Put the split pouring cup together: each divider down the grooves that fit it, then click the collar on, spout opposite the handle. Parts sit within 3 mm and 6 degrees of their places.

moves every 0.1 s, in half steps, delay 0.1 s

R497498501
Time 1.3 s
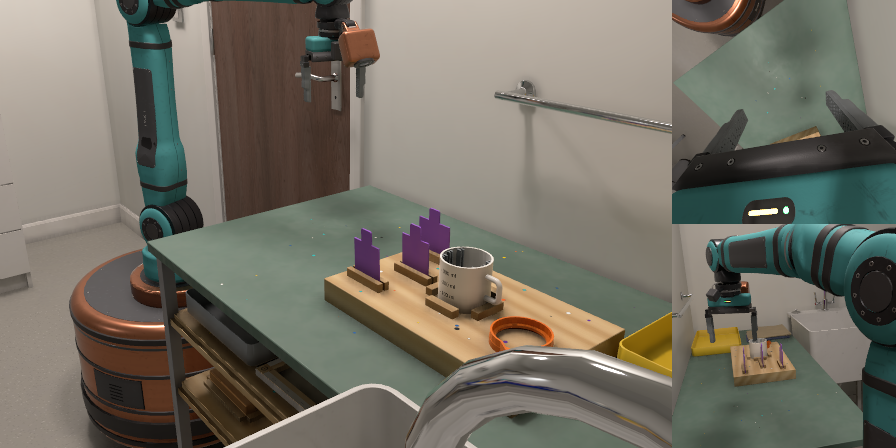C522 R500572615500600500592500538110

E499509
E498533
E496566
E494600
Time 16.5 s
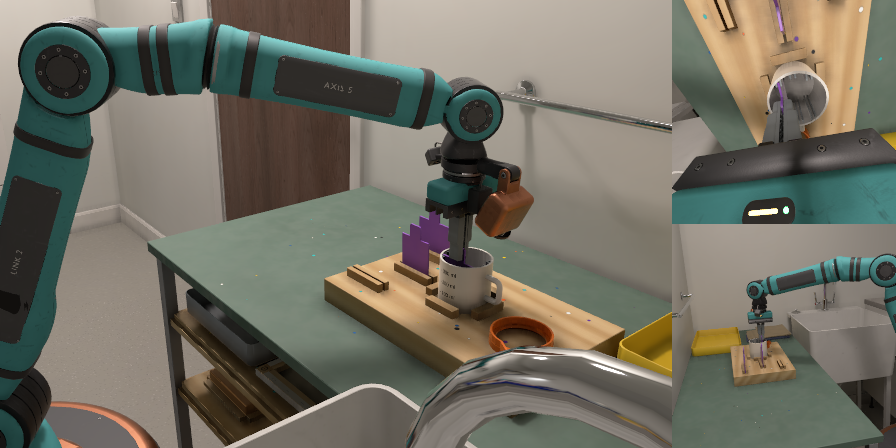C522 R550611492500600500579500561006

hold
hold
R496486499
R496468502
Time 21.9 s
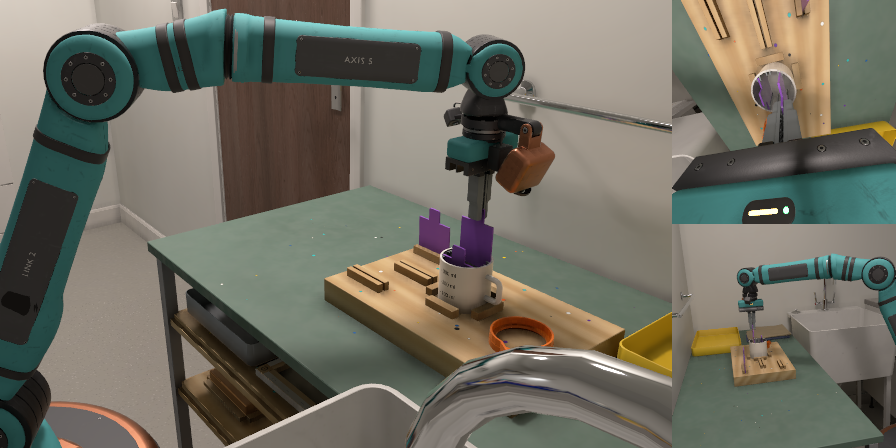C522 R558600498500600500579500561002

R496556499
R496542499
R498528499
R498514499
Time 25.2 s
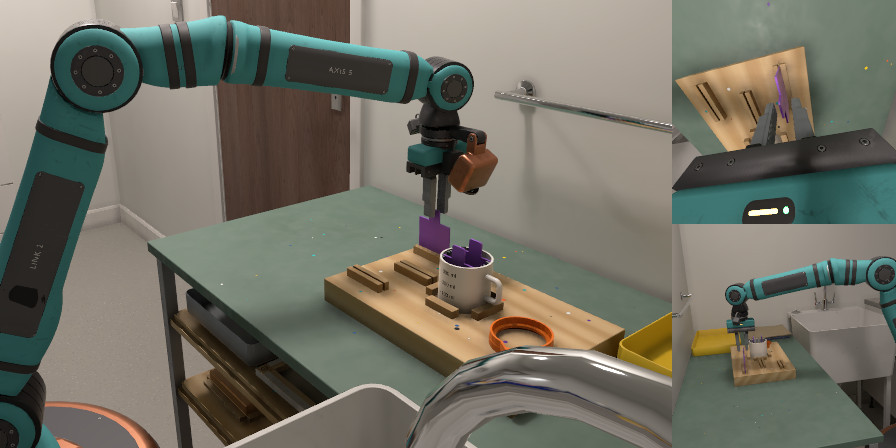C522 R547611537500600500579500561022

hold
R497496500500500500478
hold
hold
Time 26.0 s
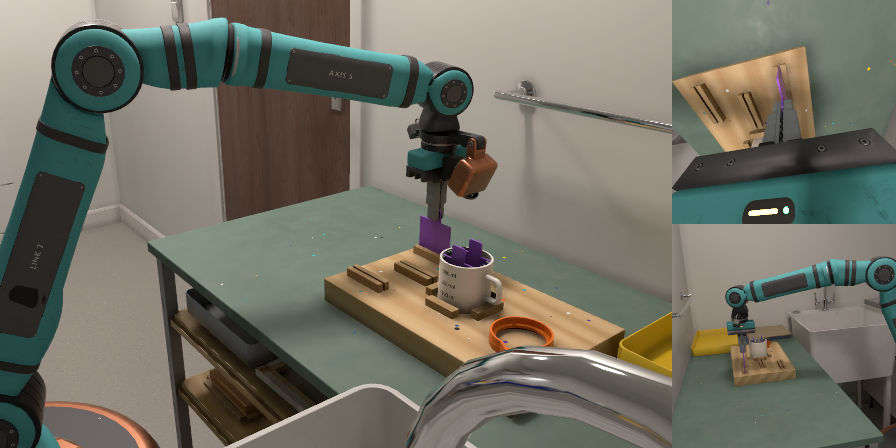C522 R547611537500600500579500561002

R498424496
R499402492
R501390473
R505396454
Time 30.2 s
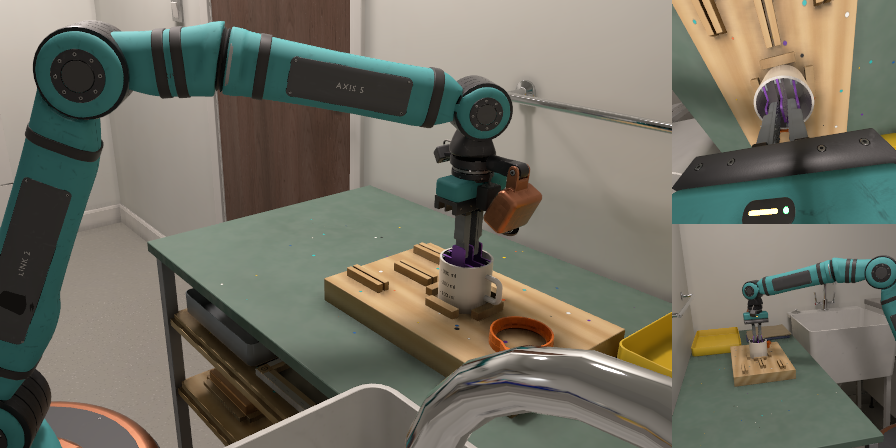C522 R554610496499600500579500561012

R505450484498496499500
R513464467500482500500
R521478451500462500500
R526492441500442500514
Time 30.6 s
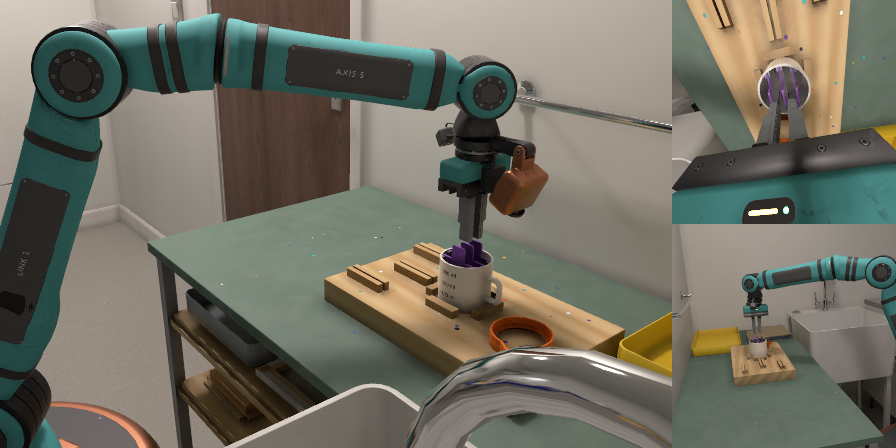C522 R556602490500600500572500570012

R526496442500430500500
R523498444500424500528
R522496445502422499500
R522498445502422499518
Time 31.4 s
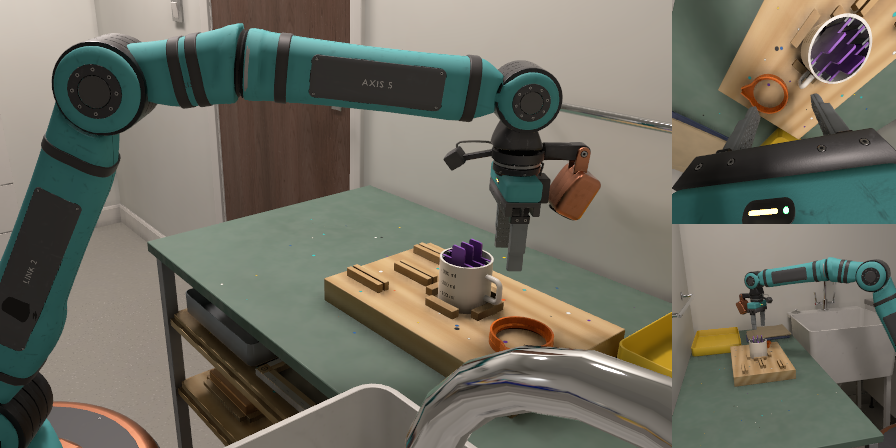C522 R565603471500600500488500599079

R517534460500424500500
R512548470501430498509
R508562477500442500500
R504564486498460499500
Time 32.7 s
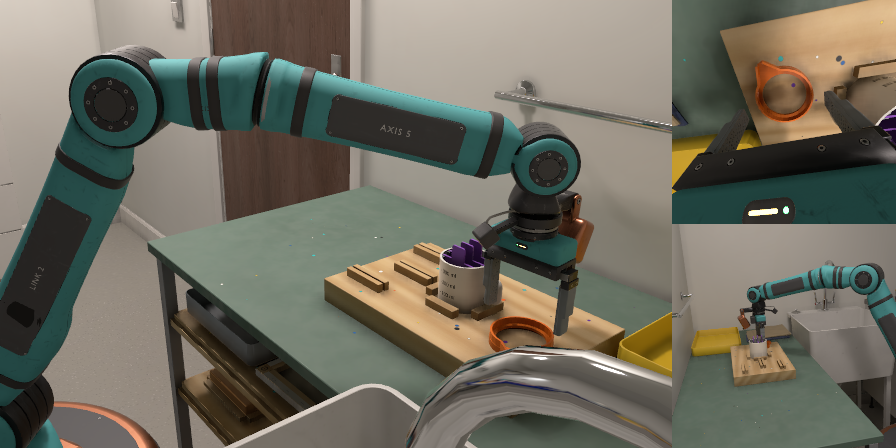C522 R569622463500600500433500574106

R499542501
R497538500
R497528500
R497514500
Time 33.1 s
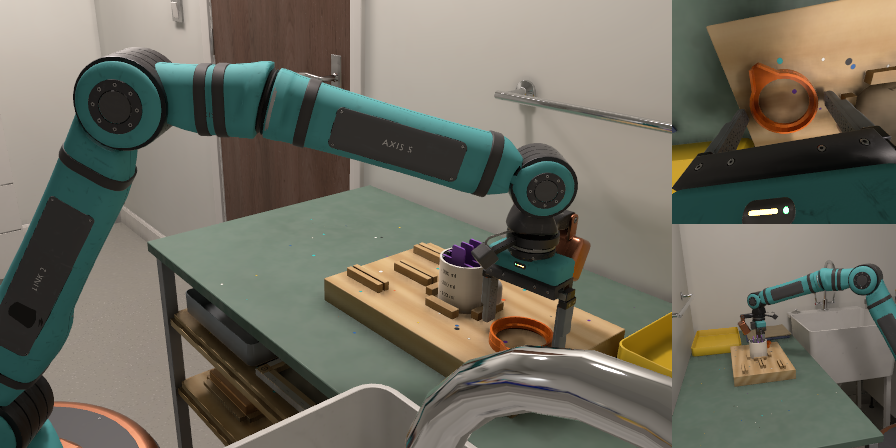C522 R569630463500600500433500574106

R499504499500500500460
R499498499500500500460
R499496499500500500460
R497496500500500500490
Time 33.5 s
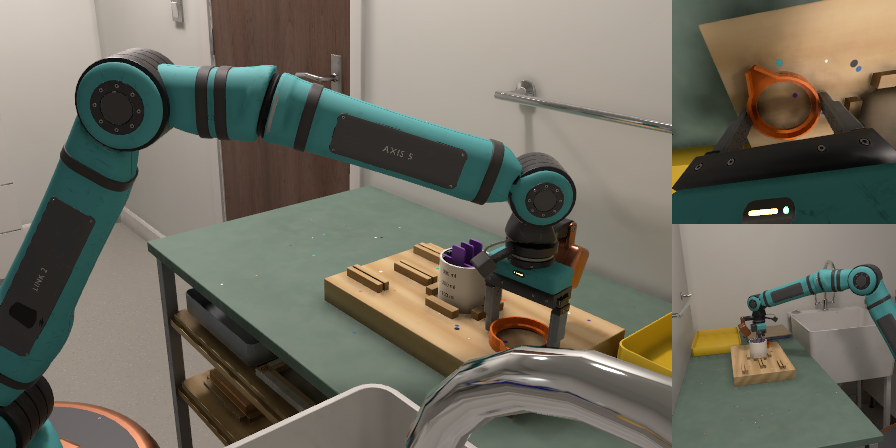C522 R569631463500600500433500574089

R497492500501500499490
R497476500501500499490
R499452499
R497420500
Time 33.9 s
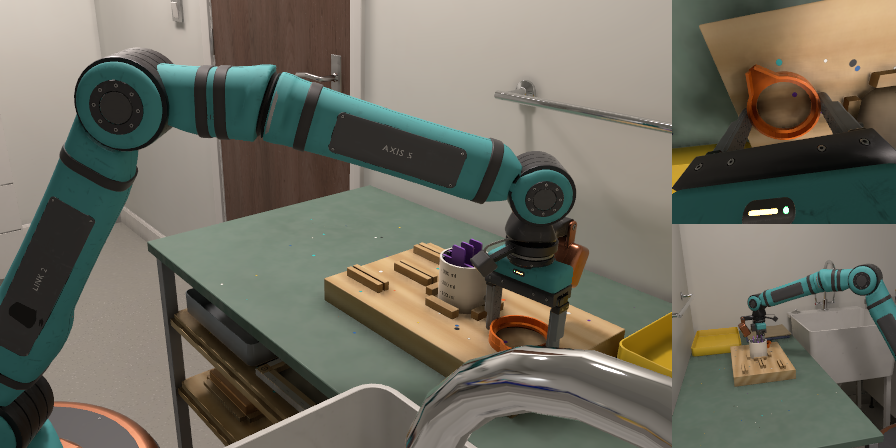C522 R569629463500600500433500574089

R494396503
R488388516500504500500
R483398528500512500500
R481424536499536501500
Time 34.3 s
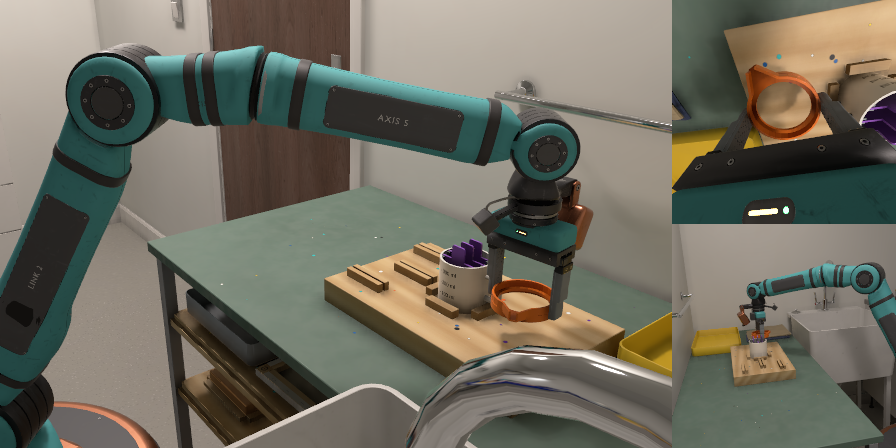C522 R568611465500600501434500575089

R480448536500558500500
R481468536500572500500
R481476535500576500500
R480482535500578500500
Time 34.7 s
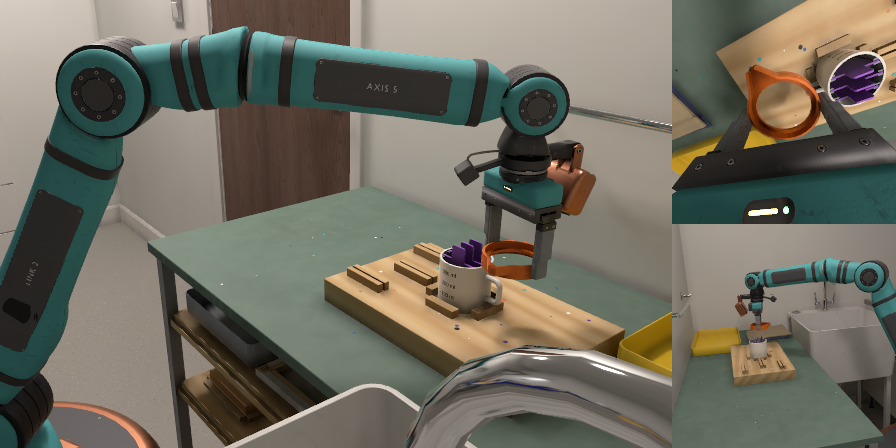C522 R565602472500600500466500594089

R482488534500578500500
R480490535500578500500
R479494537500576500500
R480496538500576500500
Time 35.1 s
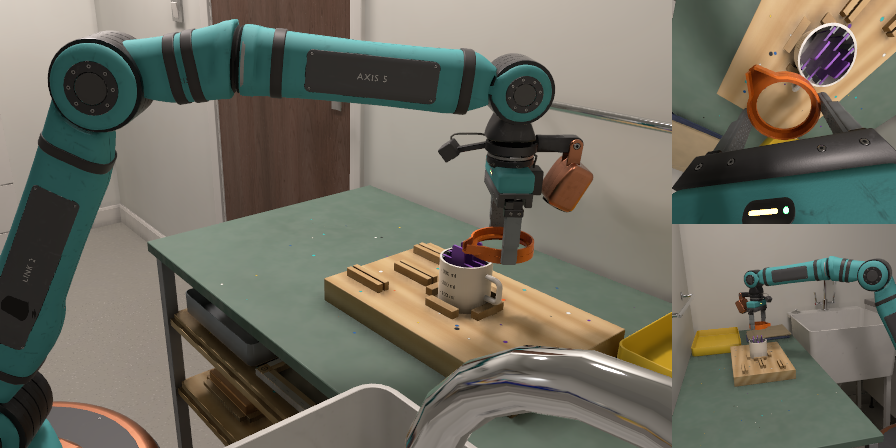C522 R562600479500600500516500599089

R480496537500578500500
R479496537500578500500
R479496538500578500500
R479498536500578500500
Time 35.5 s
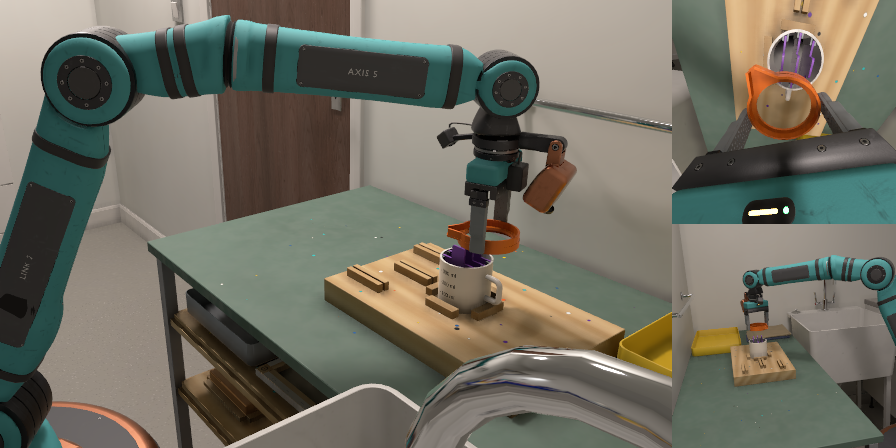C522 R558600486500600500562500579089

R479502537500576500500
R480516538500570500500
R480532537500558500500
R484540526500536500500
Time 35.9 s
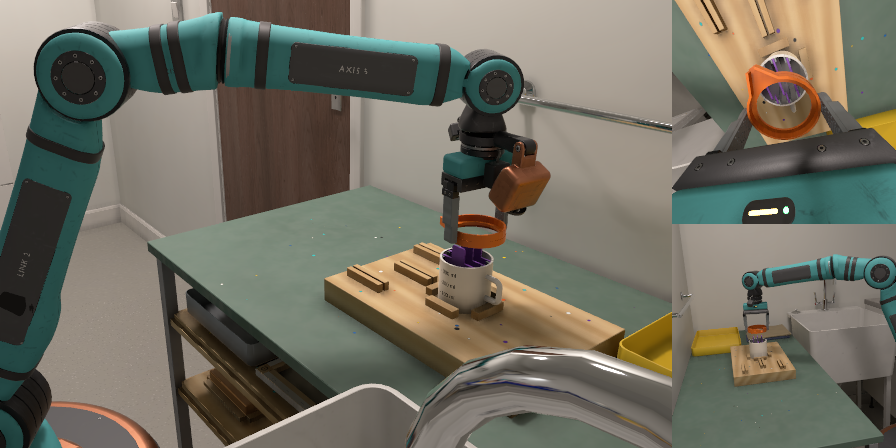C522 R555603494500600500593500537089

R491538511
R495522502
R498508499
hold
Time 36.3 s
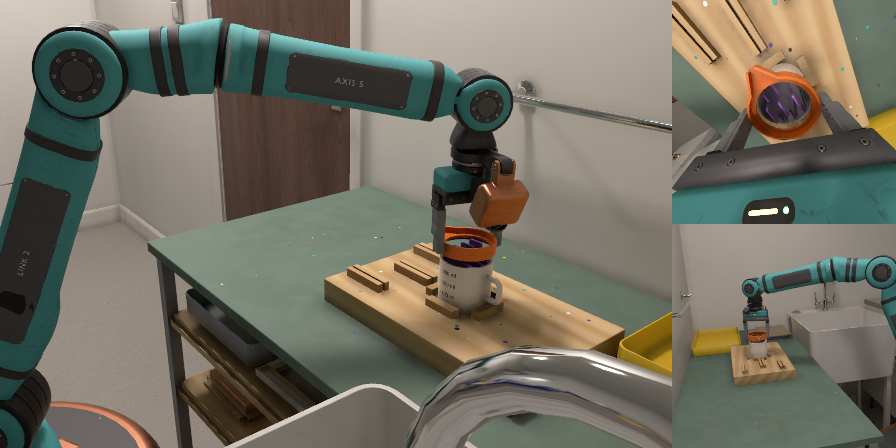C522 R554609496500600500595500531089

hold
R497506497501502498500
R497512497
R497516497
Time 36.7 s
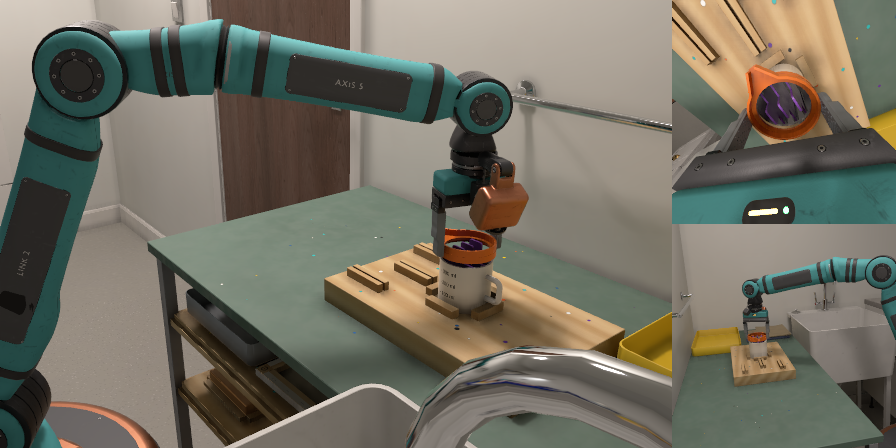C522 R554610495500600500595500530089

R498516499500502500500
R498518499
R498520499
R498520499
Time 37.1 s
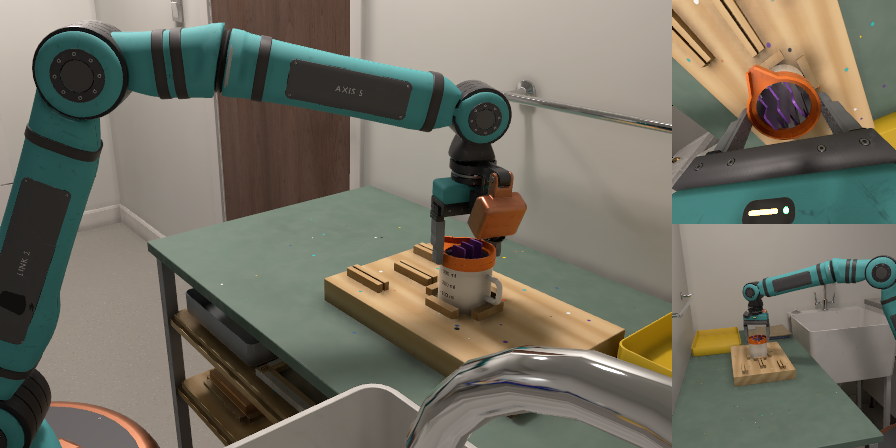C522 R554612495500600500595500530089

R498524499
R498524499
R498522499
R498512499
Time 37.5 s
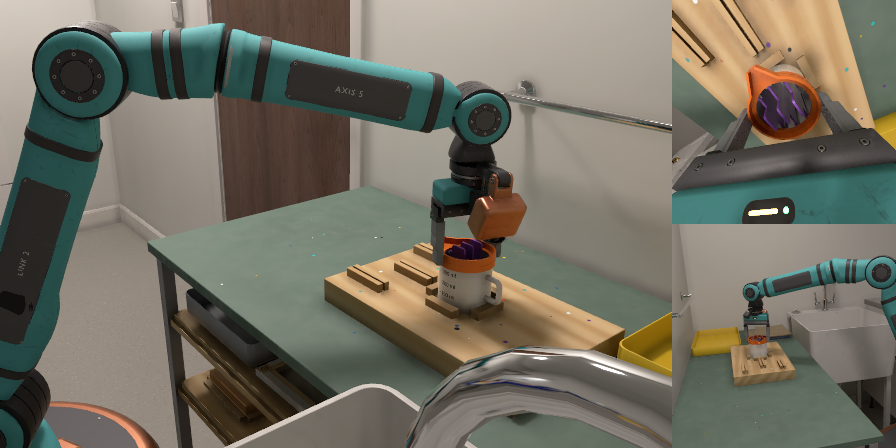C522 R554613495500600500595500530089

R498502499
R498494499
R498488499
hold
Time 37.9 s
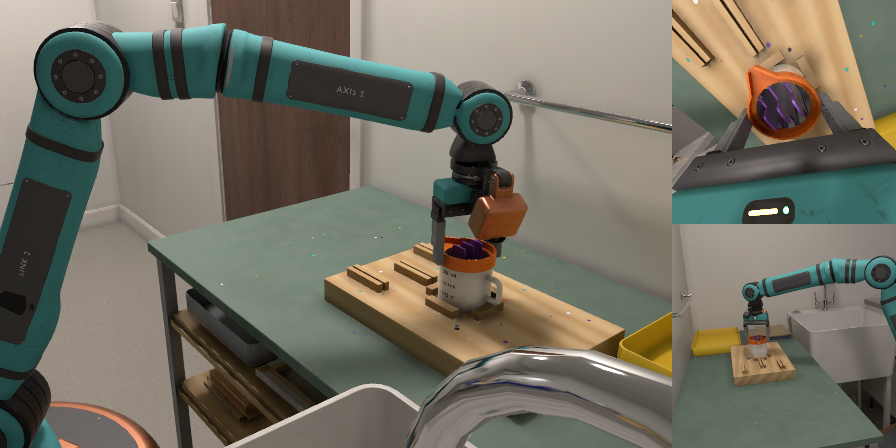C522 R554612495500600500595500530089

hold
hold
R496494499
hold
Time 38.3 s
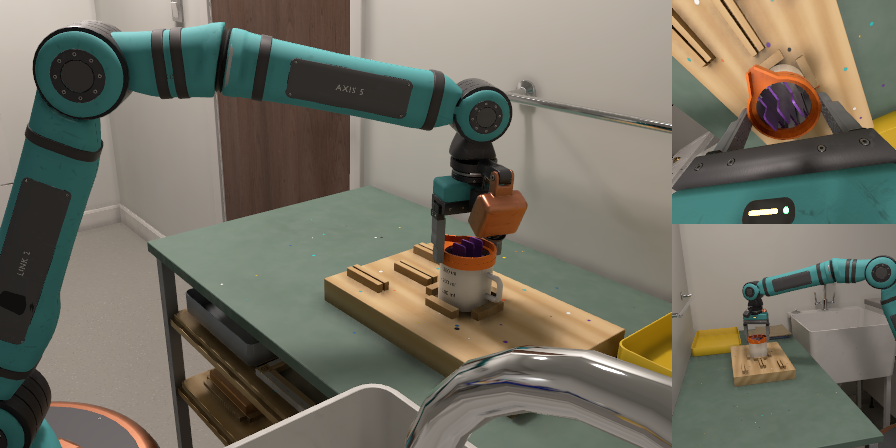C522 R554612495500600500595500530089

hold
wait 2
R498500499
R498502499
R498504499
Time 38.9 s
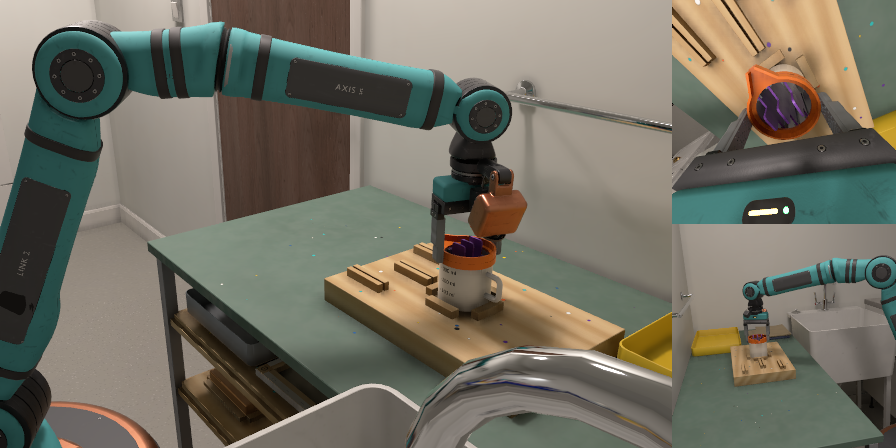C522 R554612495500600500595500530089

R498502499500500500517
hold
hold
hold
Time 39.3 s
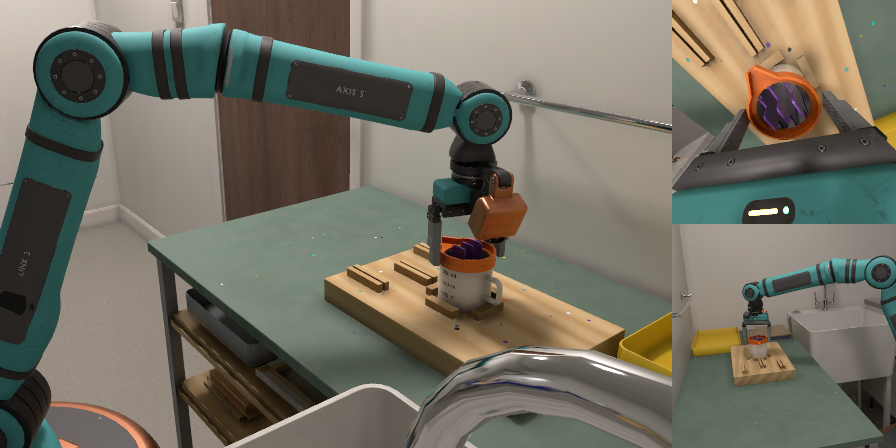C522 R554613495500600500595500530106

R496494499
R496482499
R498466499
R498444499
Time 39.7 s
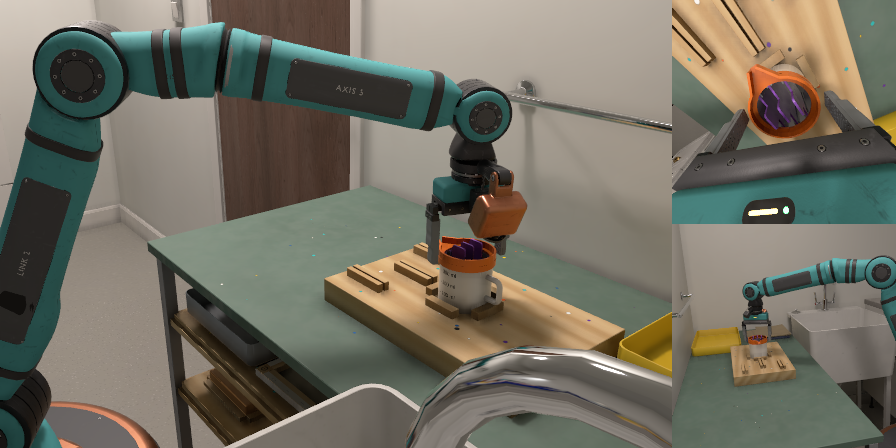C522 R554610495500600500595500530106

R498428499
R496424499
R498432499
R498446499
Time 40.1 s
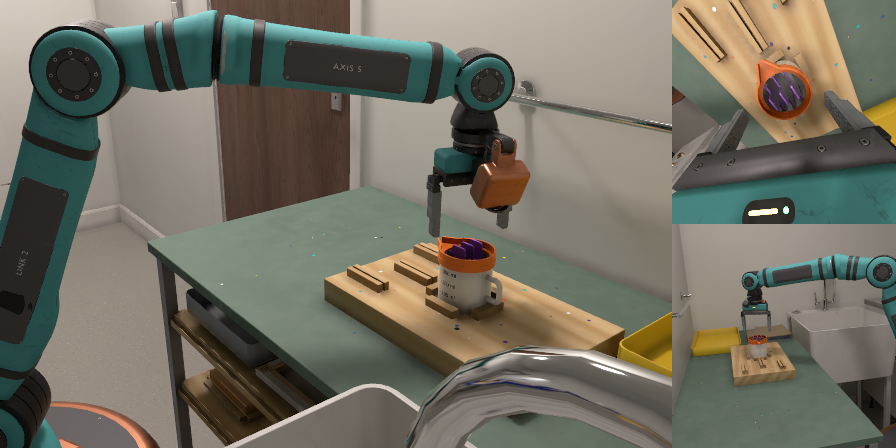C522 R554596495500600500596500530106

R498460499
R496476499
hold
hold
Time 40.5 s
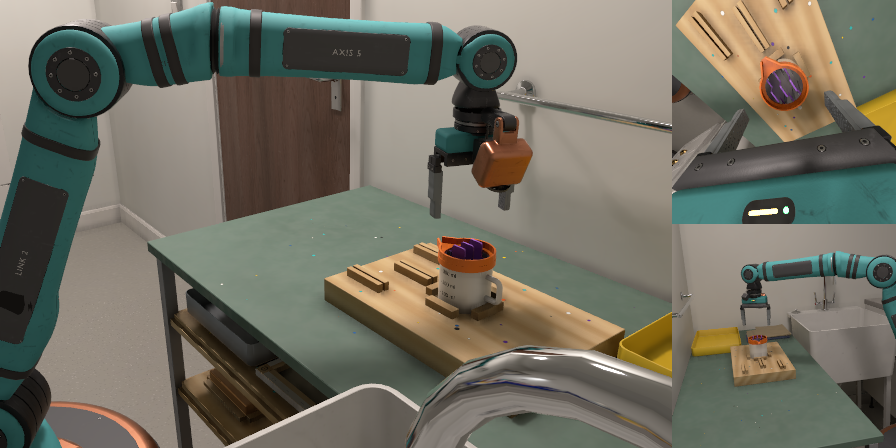C522 R554593495500600500595500530106

hold
hold
hold
hold
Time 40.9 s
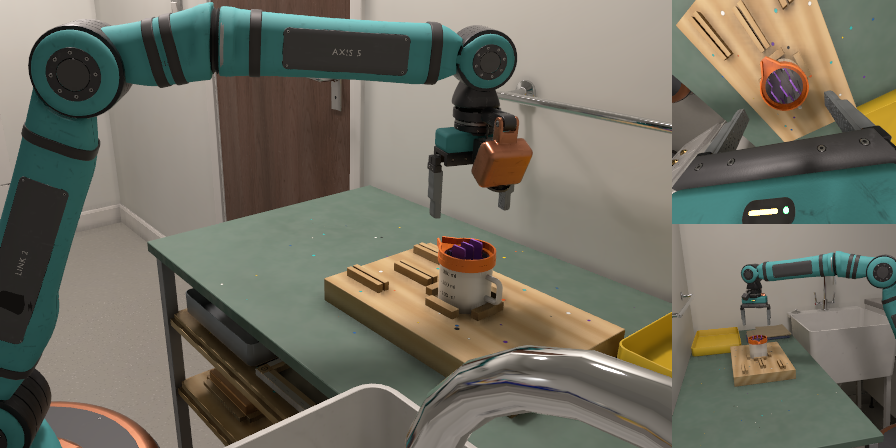C522 R554593495500600500595500530106

hold
hold
hold
hold
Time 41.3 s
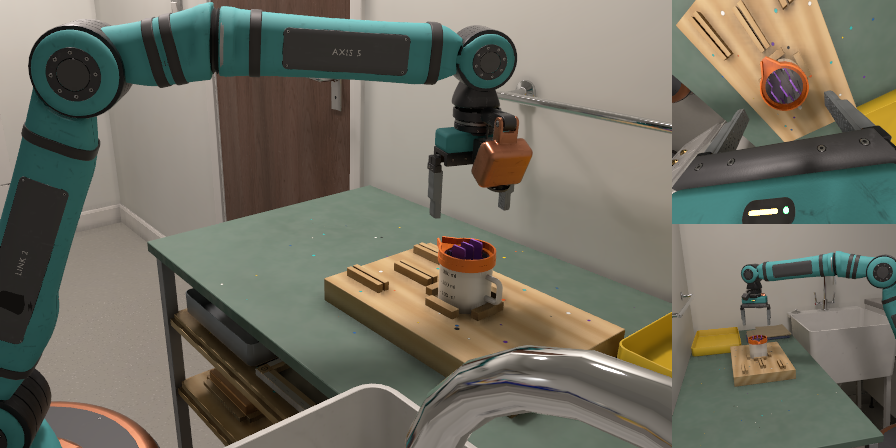C522 R554593495500600500595500530106

done
